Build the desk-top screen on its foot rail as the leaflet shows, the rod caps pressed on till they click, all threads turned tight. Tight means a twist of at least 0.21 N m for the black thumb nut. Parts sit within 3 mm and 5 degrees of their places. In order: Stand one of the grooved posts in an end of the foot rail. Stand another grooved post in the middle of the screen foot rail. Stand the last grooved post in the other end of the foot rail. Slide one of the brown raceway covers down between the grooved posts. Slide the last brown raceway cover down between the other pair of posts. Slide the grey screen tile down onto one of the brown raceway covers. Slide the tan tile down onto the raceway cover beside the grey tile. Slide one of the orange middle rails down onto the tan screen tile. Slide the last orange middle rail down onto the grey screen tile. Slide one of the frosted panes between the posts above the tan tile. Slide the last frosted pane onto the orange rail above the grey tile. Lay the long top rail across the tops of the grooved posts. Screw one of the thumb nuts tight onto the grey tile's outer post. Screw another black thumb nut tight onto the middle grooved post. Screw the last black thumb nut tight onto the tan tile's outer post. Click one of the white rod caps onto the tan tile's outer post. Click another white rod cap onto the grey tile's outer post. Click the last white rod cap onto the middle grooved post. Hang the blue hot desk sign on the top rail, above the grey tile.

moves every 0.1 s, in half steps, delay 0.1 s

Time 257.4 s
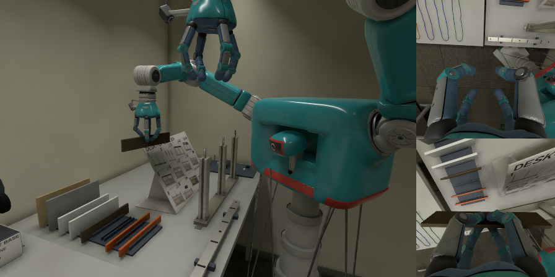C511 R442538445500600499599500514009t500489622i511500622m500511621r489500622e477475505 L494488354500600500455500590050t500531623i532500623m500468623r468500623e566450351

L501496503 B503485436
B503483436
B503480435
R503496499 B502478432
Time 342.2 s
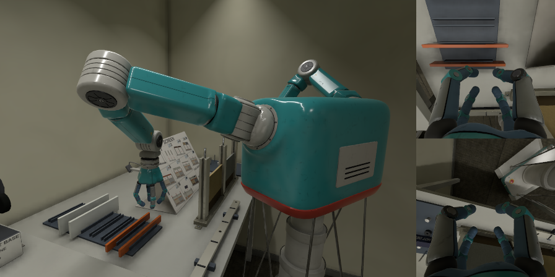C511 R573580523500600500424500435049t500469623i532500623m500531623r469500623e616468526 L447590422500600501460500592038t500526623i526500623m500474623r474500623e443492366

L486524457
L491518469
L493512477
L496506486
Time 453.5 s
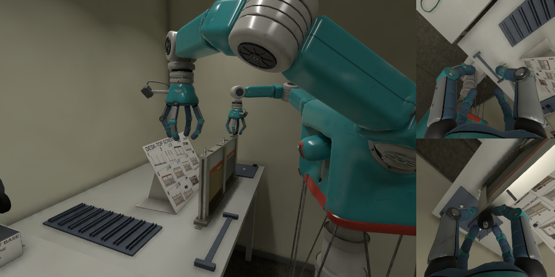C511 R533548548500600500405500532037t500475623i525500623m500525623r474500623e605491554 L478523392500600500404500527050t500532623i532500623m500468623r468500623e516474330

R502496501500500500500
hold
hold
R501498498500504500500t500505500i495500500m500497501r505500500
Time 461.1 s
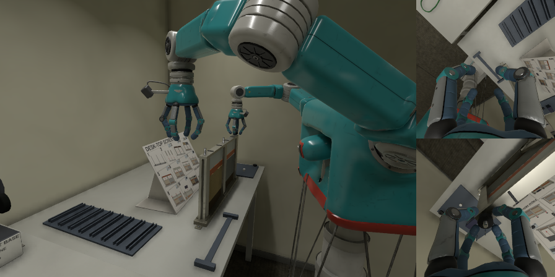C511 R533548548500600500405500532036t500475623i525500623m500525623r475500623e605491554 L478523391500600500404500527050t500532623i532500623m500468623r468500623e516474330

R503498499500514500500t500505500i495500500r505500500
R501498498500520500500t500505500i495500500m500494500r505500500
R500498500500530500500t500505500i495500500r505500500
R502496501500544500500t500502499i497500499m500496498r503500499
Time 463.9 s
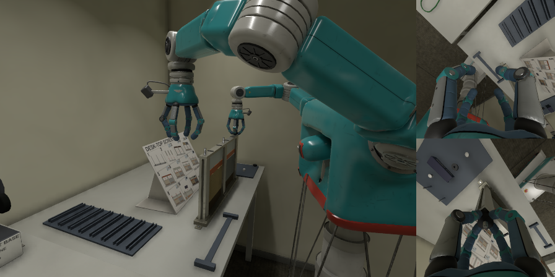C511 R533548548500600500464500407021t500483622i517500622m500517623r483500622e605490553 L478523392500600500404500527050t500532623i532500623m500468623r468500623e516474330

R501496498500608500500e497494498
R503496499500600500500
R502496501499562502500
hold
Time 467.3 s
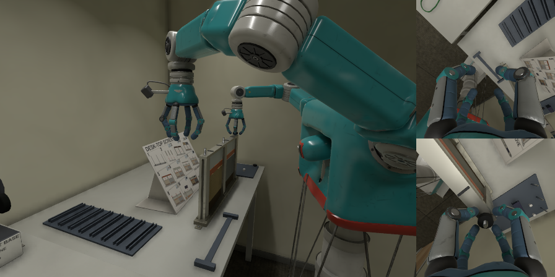C511 R533548548500600499508501600037t500475623i525500624m500525623r474500623e605491554 L478523392500600500404500527050t500532623i532500623m500468623r468500623e516474330

R501498498500392500500
R502496501500392500500
R502496501500390500500
R503498499502398501500
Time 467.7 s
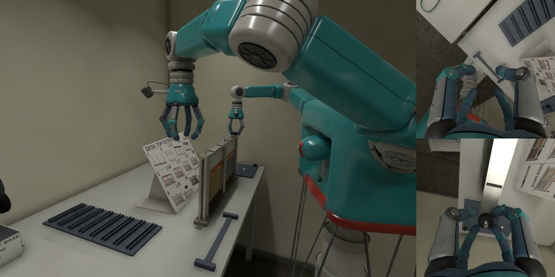C511 R533548548500600499432501573037t500475623i525500624m500525623r474500623e605491554 L478523392500600500404500527050t500532623i532500623m500468623r468500623e516474330

R501498498502438501500
R500498500500478500500
hold
hold
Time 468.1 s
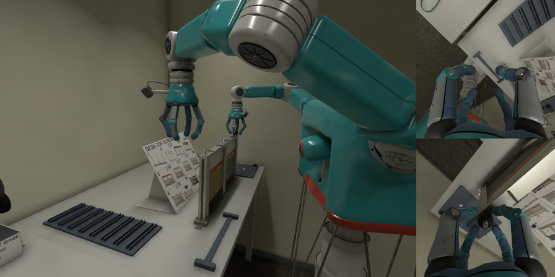C511 R533548548500600500405500533037t500475623i525500624m500525623r474500623e605491554 L478523391500600500404500527050t500532623i532500623m500468623r468500623e516474330

R503496499500504500500t500504500i495500500m500496500r505500500
R503496499500508500500t500505500i494500500m500495500r506500500
R503496499500514500500i494500500m500495500r506500500
R501498498500520500500t500505500i494500500m500495500r506500500
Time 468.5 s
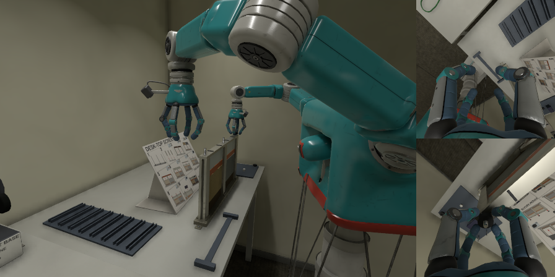C511 R533548548500600500406500535032t500478623i522500624m500523623r477500624e605491554 L478523391500600500404500527050t500532623i532500623m500468623r468500623e516474330

R500498500500530500500t500501500i498500499m500499499r502500499
R502498501500544500500t500505498i491500496m500492497r509500496
R503498499500570500500t500512494i481500490m500482491r519500490
R503496499500594500500t500514493i479500489m500480490r521500489e501494498
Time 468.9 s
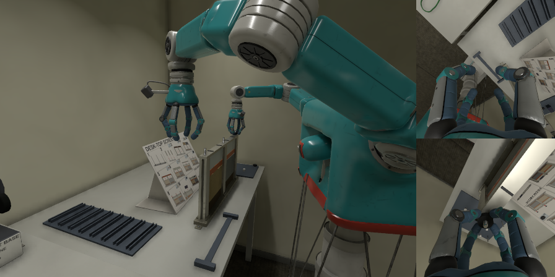C511 R533548548501600500417501556025t500481623i519500623m500519623r481500623e605491554 L478523391500600500404500527050t500532623i532500623m500468623r468500623e516474330

R503496499500604500500t500512494i480500489
R503496499499606502500r519500490
R503496499499606502500
R503496499500606500500
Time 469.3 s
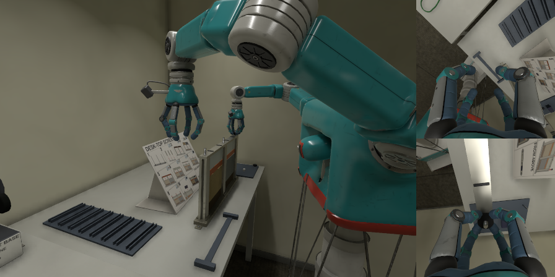C511 R533548548500600499478501597021t500483622i517500623m500517622r483500623e605491554 L478523392500600500404500527050t500532623i532500623m500468623r468500623e516474330

R503496499500608500500
R503496499500608500500
R503496499500606500500
R501496498500606500500
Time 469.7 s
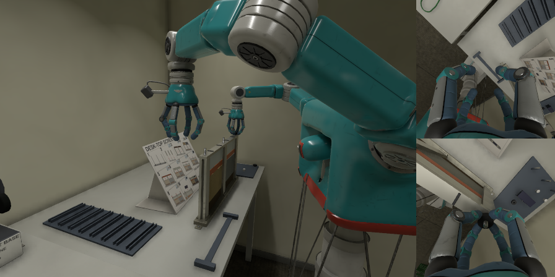C511 R533548548500600500555500583021t500483622i517500623m500517622r483500623e605491554 L478523392500600500404500527050t500532623i532500623m500468623r468500623e516474330

R501496498499606502500e499492497
R503496499499606502500
R503496499500606500500
R501496498500608500500
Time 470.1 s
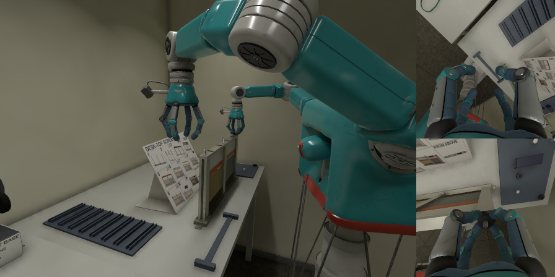C511 R533548548500600500600500508021t500482622i517500623m500517622r483500623e605490553 L478523392500600500404500527050t500532623i532500623m500468623r468500623e516474330

R501496498500608500500
R501496498499606502500
R501496498499606502500
R501496498500606500500
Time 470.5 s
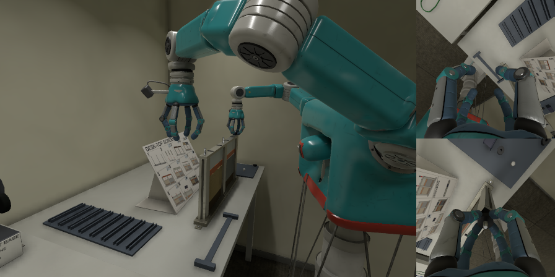C511 R533548548500600500574500433021t500483622i517500623m500517622r483500623e605490554 L478523392500600500404500527050t500532623i532500623m500468623r468500623e516474330

R501496498500606500500t500513493i479500488m500481490r520500489
R501496498500606500500t500512494i480500489m500483491r519500490
R501496498500608500500t500512493i479500488m500481490r520500489
R501496498500608500500t500512494i481500489m500483491r519500490
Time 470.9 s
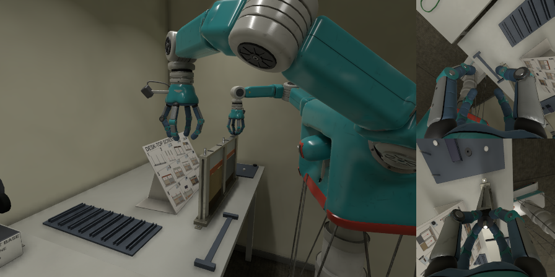C511 R533548548500600500513500401021t500483622i517500623m500517622r483500623e605491554 L478523392500600500404500527050t500532623i532500623m500468623r468500623e516474330

R501496498499606502500
R503496499499606502500e499492497
R502496501500606500500t500513493i479500488m501481490r520500489
R500496500500600500500t500512494i481500490m501482491r519500490
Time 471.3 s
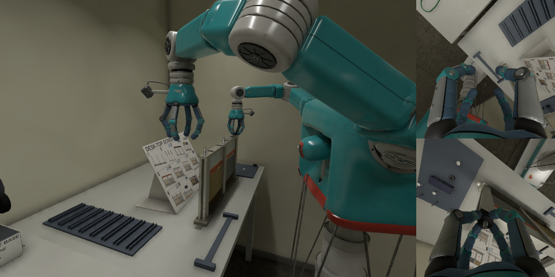C511 R533548548500600500437500422021t500483622i517500622m500517622r482500623e605490553 L478523392500600500404500527050t500532623i532500623m500468623r468500623e516474330

R501496498500562500500
R503496499500522500500
hold
hold
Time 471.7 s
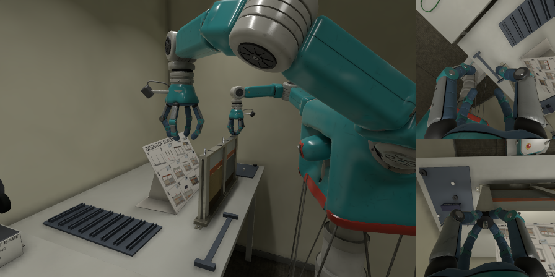C511 R533548548501600500408501460021t500483622i517500623m500517622r482500623e605490553 L478523392500600500404500527050t500532623i532500623m500468623r468500623e516474330

hold
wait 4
R503494499500496500500t500506498i490500496m500491496r510500496
R503494499500492500500t500499500i499500500m500499500r501500500
R503496499500484500500t500498500i501500500m500501500r499500500
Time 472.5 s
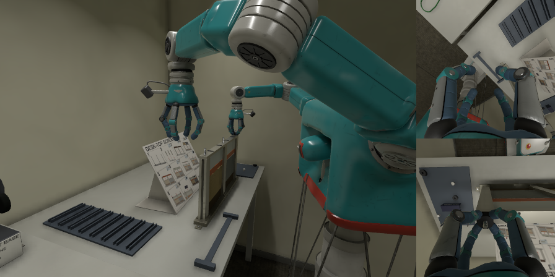C511 R533548548501600500409501459022t500482622i517500623m500518622r482500623e605490553 L478523392500600500404500527050t500532623i532500623m500468623r468500623e516474330

R503496499500470500500t500497500i502500500m500502500r498500500
R503496499500440500500t500497499i503500499m500503499r497500499
R503498499500410500500t500496500i506500500m500505500r495500500
R503498499500396500500r495500500
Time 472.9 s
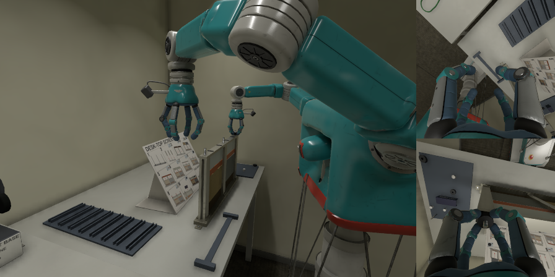C511 R533548548501600500423501436027t500479622i519500623m500520623r480500623e605490553 L478523392500600500404500527050t500532623i532500623m500468623r468500623e516474330

R502498501500394500500t500497501m500504501
R500496500502394501500i502500500
R501498498502394501500
R503498499500394500500i501500500
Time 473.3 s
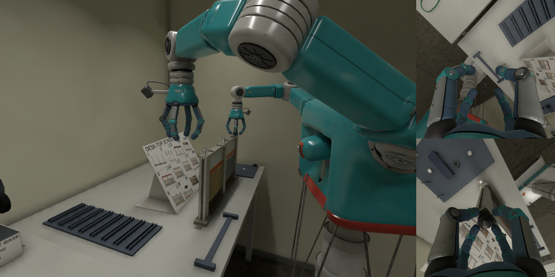C511 R533548548500600500492500400035t500476623i524500623m500524623r475500623e605490553 L478523392500600500404500527050t500532623i532500623m500468623r468500623e516474330

R502498501500394500500t500499500
R502496501500394500500
R501496498502394501500e501494498
R501498498502394501500
